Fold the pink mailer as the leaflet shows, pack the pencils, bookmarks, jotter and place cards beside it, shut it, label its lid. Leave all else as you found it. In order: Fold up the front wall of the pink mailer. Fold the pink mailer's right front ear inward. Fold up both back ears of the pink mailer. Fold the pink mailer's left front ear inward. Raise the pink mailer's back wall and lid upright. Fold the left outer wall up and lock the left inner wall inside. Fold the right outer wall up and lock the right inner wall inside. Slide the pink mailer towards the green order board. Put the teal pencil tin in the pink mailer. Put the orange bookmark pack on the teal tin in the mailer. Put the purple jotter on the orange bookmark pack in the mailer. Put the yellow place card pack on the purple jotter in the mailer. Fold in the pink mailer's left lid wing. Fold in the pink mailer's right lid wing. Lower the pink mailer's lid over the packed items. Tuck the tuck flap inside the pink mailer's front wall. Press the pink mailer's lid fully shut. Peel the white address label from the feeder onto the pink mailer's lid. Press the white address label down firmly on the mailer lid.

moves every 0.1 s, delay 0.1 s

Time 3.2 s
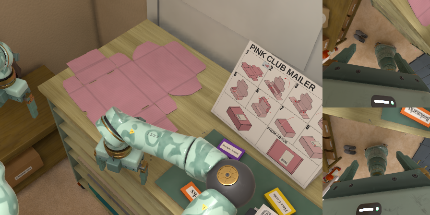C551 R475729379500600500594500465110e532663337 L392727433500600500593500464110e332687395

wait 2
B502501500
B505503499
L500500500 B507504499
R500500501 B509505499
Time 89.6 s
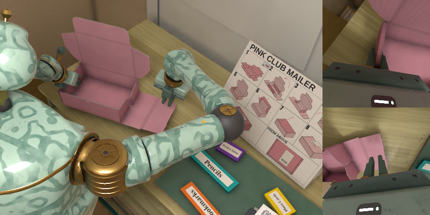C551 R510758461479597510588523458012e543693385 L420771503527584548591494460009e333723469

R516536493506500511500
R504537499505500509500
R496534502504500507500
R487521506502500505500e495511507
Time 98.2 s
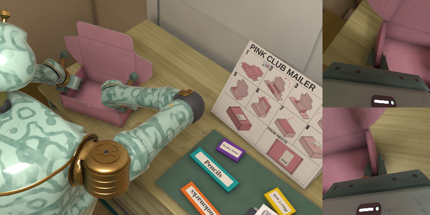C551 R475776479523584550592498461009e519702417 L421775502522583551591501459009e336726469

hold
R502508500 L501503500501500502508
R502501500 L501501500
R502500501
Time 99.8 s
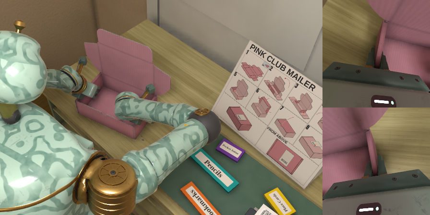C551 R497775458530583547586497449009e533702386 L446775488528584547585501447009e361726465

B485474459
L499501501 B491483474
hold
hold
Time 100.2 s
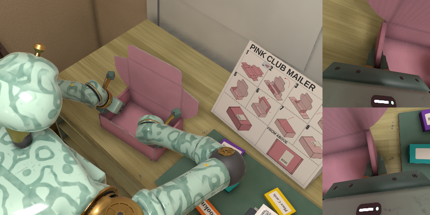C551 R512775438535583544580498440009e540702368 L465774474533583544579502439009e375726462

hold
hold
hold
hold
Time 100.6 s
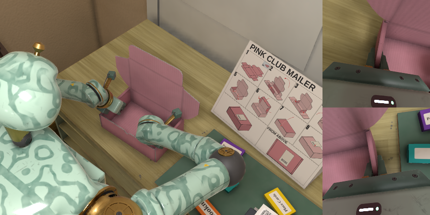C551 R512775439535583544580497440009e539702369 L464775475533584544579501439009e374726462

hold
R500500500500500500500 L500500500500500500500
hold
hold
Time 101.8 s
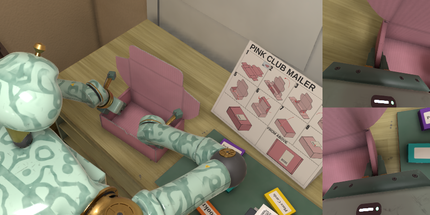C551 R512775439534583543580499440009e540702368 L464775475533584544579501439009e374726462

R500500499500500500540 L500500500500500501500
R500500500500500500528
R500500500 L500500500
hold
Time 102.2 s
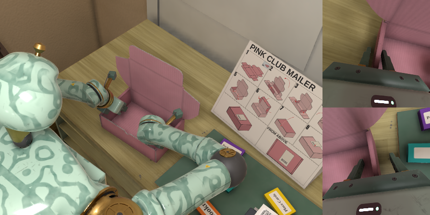C551 R512775439534583543580498440076e540702368 L464775475532584543579501439030e374726462

R499496498499500500500 L499495499499500500500
R496485494497500502500 L498483498497499502500
R494471490493501506500 L495471497492499505500
R493460485487501512500 L492460493485499510500
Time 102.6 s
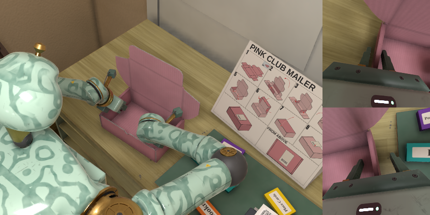C551 R510771438532586540580498440076e541697368 L464770474530586541579501439030e375722464

R492457482482498514500 L488456492481502512500
R496464482481490512500 L487460497482511508500
R500475484484480508500 L487469506484519502500
R504488487489471503500 L489477513486527495500
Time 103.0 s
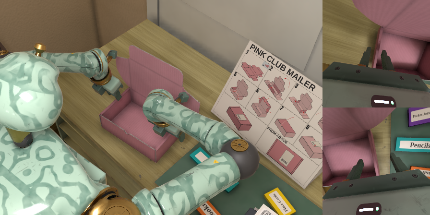C551 R509754430514597520586498449076e545685364 L459753473521597515572495431030e374711470

R508496488492466501500 L490483518489531489500
R510500488494464500500 L490486519490532487500
R510500488494463499500 L491486521492532485500
R510500488494463499500 L495486524496530482500
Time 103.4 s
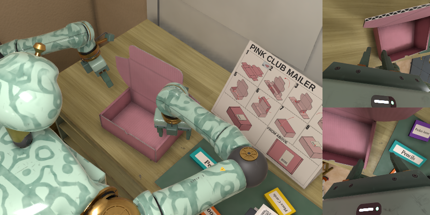C551 R512753425504599512600496499076e549687358 L454745481536592485532473409030e366710468

R510500488494464499500 L502488530501526479500
R511500488494464499500 L510489536507520475500
R515500488495466500500 L516489539510516471500e518518496
R522501486495473500500 L519489542511515469500
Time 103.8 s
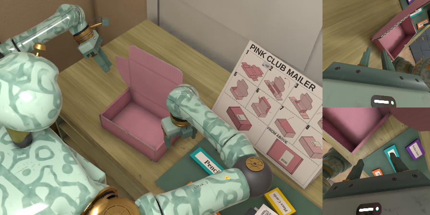C551 R517753420500600505585497552076e551689353 L457740495558576471487473404030e370715467

R531502483496482499500 L518491539511513471500
R542503481498494499500 L515492532510510476500
R545503481499502500500 L510494521508506484500
R539503484500505500500 L505497509504503493500
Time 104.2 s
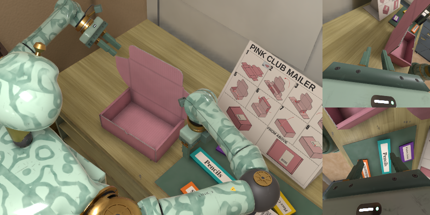C551 R532754412500600500573500569076e554690343 L463736511579552467463496407030e383717468

R528502488500505500500 L502499502
R512500495
R503499499
hold
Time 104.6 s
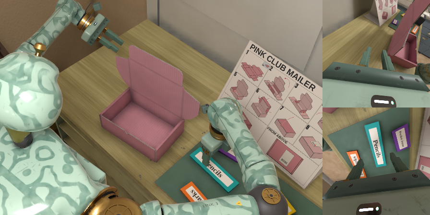C551 R542755408500600500576500565076e555691338 L464735512580550467462499408030e385716468

hold
hold
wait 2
L499499499
L499499498
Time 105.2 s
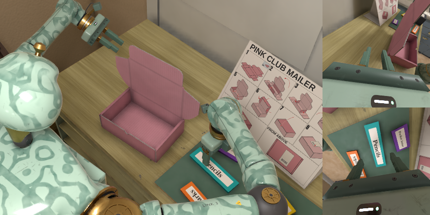C551 R542754408500600500576500565076e555691338 L464735512580550467462499407030e384716468

hold
hold
R501512500500500500497 L499500500
R503527500500500500496
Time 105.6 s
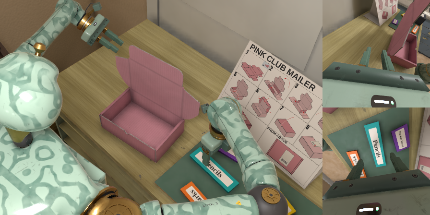C551 R542756409500600500576500565074e555692338 L464735512580550467462499407030e384716468

R503539499
R502543499501500499497
R500535500
R500523500500500500497
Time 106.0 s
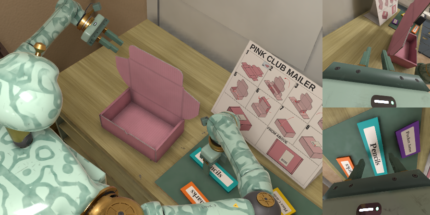C551 R543773408500600500576500565069e553701339 L464735512580550467462499407030e384716468

R500513499
R500507499501500500497
R500502500
R499500500500500500497
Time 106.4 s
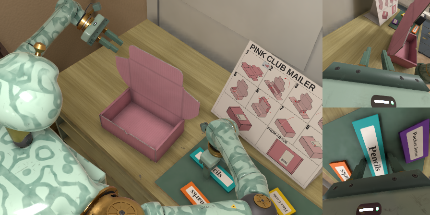C551 R543777408500600500576500565063e553703339 L464735512580550467462499407030e384716468

hold
R500499500500500500497
hold
R500499499500501500497
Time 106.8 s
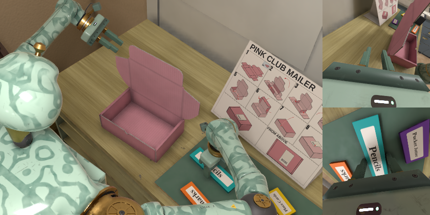C551 R543777408500600500576500565057e552703340 L464735512580550467462499407030e384716468

hold
R500500500500500500497
hold
R499500500500500500497
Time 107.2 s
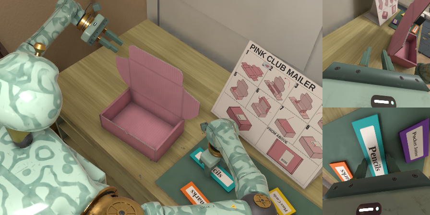C551 R543777408500600500576500564051e552703340 L464735512580550467462499407030e384716468

hold
hold
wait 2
R500487499
R500472499
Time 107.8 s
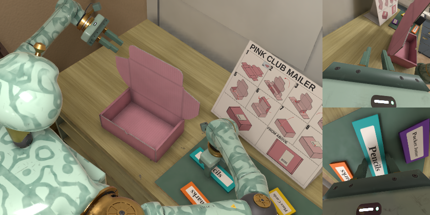C551 R543777408500600500576500564049e553702340 L464735512580550467462499407030e384716468

R500458500
R497451500500499500500
R487457504500497500500
R474469509500494500500
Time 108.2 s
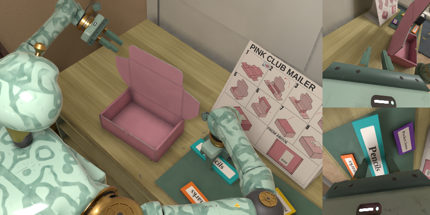C551 R542759409500600500576500565049e555693339 L464735512580550467462499407030e384716468

R457483516500491500500
R445494523499489500500
R442499530499491500500
R445501535500493500500
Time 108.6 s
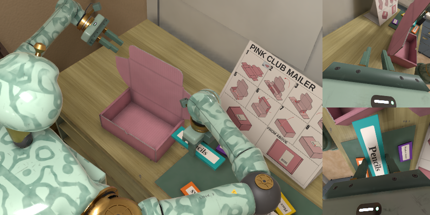C551 R522753417500600500566500575049e550691355 L464735512580550467462499407030e384716468

R449501540501496500500
R450500544501498500500
R451500546
R453502545501499500500
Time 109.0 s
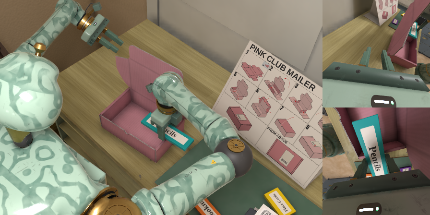C551 R500754436500600500562500579049e534691378 L464735512580550467462499407030e384716468

R463510535
R475519524501499500500
R489531512
R498539504
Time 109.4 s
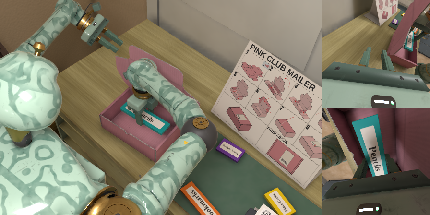C551 R485760450501600499560500580049e520697388 L464735512580550467462499407030e384716468

R501539500
R501533500
R501525500
R502518499
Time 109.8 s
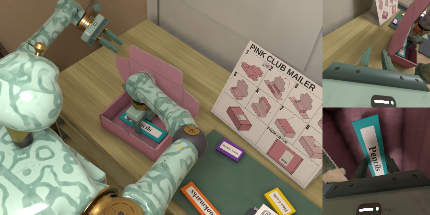C551 R485776450501600500560500580049e517706387 L464735512580550467462499407030e384716468

R501509499
hold
hold
R500499500
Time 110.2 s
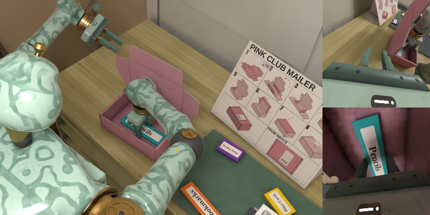C551 R485779450500600500560500580049e516707387 L464735512580550467462499407030e384716468

hold
hold
hold
R500500499500500500521
hold
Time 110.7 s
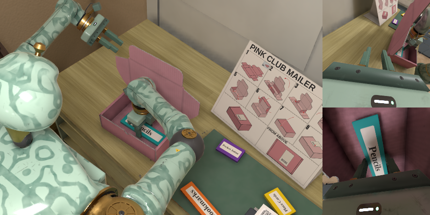C551 R485779450500600500560500580069e516707387 L464735512580550467462499407030e384716468

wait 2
R500499500
R500491499
R500479499
R500463499
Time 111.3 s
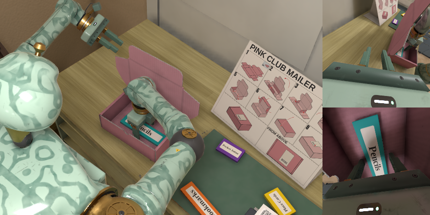C551 R485776450501600500560500580070e518705387 L464735512580550467462499407030e384716468

R501451498
R506454490500501500500
R513464478500503500500
R523480463499504500500
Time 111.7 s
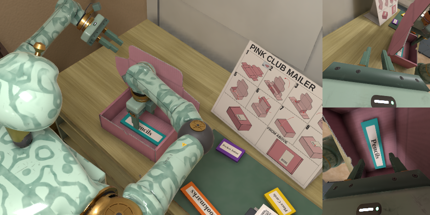C551 R487758447501600501561499579070e526694384 L464735512580550467462499407030e384716468

R532493451499506500500
R536500444499507501500
R537501442499506501500
R536501443499506500500
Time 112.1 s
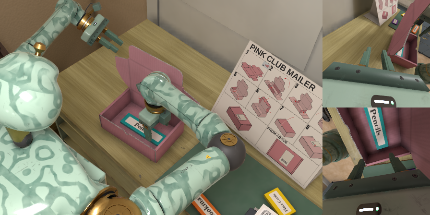C551 R501754426500600501568499573070e545691364 L464735512580550467462499407030e384716468

R536501442499507500500
R536501442499507500500
R537501443499506500500
R536501444499506500500
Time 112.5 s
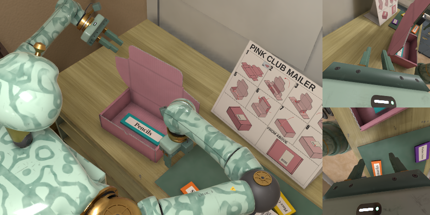C551 R517754401501600501575499566070e556690336 L464735512580550467462499407030e384716468

R533501447499506500500
R527501456499505500500
R520501467499504500500
R511501481
